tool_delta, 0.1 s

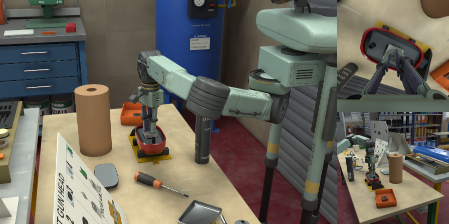R -58 594 1254, 0 100 0, -63 0 77, 16. Base. Camera 690, 0 39 92, 100 -1 0

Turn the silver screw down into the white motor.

R500501499500500469500 B500500500
